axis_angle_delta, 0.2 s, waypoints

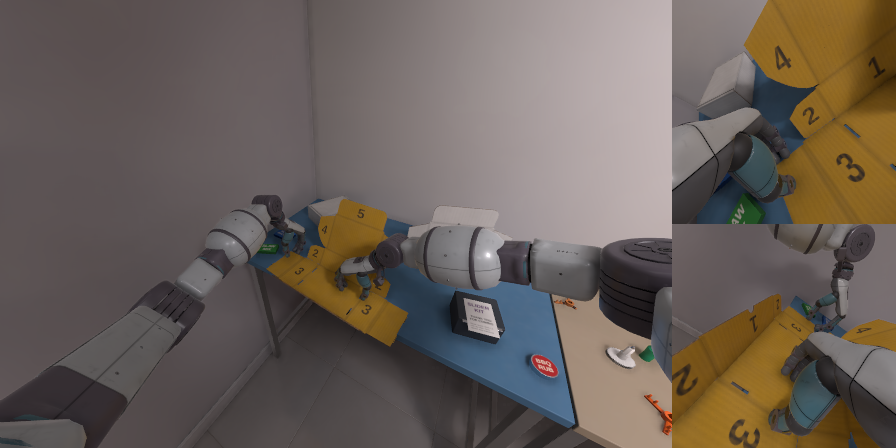R 701 111 903, 1 0 -100, 31 95 0, 61, tips 21 18 153, 29 100 154, 6 98 154. L 843 402 906, -19 9 -98, -88 43 21, 30, tips 22 -33 153, 30 -83 155, 6 -83 155. Base. Head 15 33. Camera 142 23 1546, 81 22 -54, 26 -97 0

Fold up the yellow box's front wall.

right position: -0.3 -0.1 -0.7; rotation: 0.01 0.00 1.00 2.8; gripper: 5.8; thumb: 0.0 0.2 0.0; index: 0.0 -0.2 0.0; middle: 0.0 -0.1 0.0
left position: -1.5 0.6 -0.3; rotation: -0.03 0.06 1.00 3.0; gripper: 3.0; thumb: 0.0 0.0 0.0; index: 0.0 0.0 0.0
base: 0.0 0.0 0.0
